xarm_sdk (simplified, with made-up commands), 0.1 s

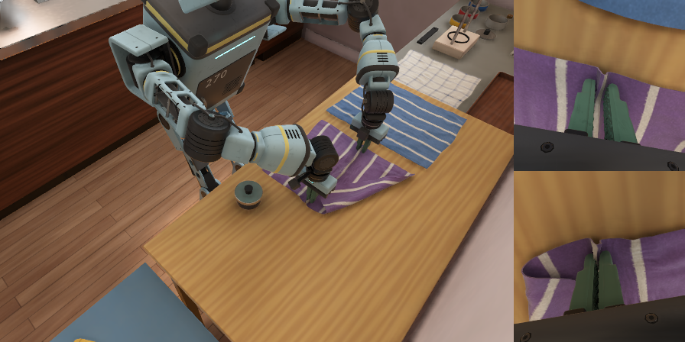R 567 -99 874, 0 0 -100, -100 1 0, 2. L 569 194 874, 0 2 -100, 100 -2 0, 11. Base. Camera 840 -661 1745, -42 47 -78, 74 68 1
right.set_servo_cartesian([567.0, -99.1, 873.5, 179.9, 0.0, -90.7])
right.set_gripper_position(18)
left.set_servo_cartesian([568.9, 193.6, 873.5, -179.8, -1.2, 89.1])
left.set_gripper_position(85)
base.move(0.0, 0.0, 0.0)

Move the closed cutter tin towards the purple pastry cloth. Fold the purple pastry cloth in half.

right.set_servo_cartesian([567.0, -99.6, 871.6, 179.8, 0.0, -90.8])
right.set_gripper_position(3)
left.set_servo_cartesian([568.4, 194.1, 871.6, -179.3, -1.2, 88.5])
left.set_gripper_position(47)
base.move(0.2, -0.2, 0.0)
